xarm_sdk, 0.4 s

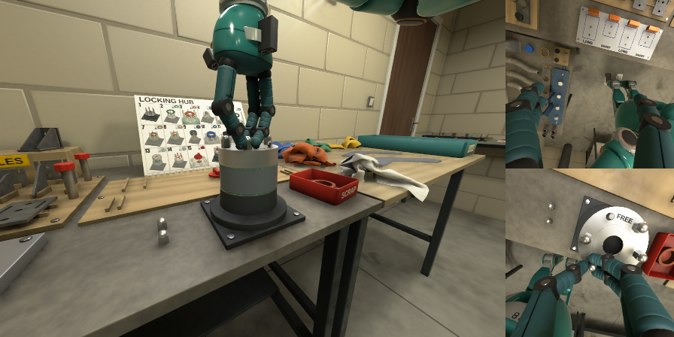R 374 -213 998, 0 0 -100, 20 -98 0, 1, tips 0 -9 145, 12 7 146, -12 10 146. L 339 403 1263, 0 0 -100, 0 -100 0, 126, tips 0 75 145, 12 -74 147, -12 -74 147. Base. Head -40 15. Camera 175 -60 1018, 74 -62 -26, -64 -77 0
right.set_servo_cartesian([373.5, -212.6, 998.3, 179.9, 0.0, 11.3])
right.set_gripper_position(4)
right.move_thumb(0.0, -9.4, 145.2)
right.move_index(11.5, 6.6, 146.4)
right.move_middle(-11.5, 9.7, 146.3)
left.set_servo_cartesian([338.8, 402.9, 1263.0, 180.0, -0.3, 0.0])
left.set_gripper_position(850)
left.move_thumb(0.0, 75.1, 145.5)
left.move_index(11.5, -74.0, 146.6)
left.move_middle(-11.5, -74.0, 146.6)
base.move(0.0, 0.0, 0.0)
head.move(-40.0, 15.0)

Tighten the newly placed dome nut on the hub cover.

right.set_servo_cartesian([373.8, -214.2, 999.8, 179.9, 0.0, 12.9])
right.set_gripper_position(42)
right.move_thumb(0.0, -13.2, 145.5)
right.move_index(11.5, 10.1, 146.5)
right.move_middle(-11.5, 13.3, 146.6)
left.set_servo_cartesian([339.0, 402.8, 1262.9, 180.0, -0.2, 0.0])
base.move(0.0, -0.1, 0.0)
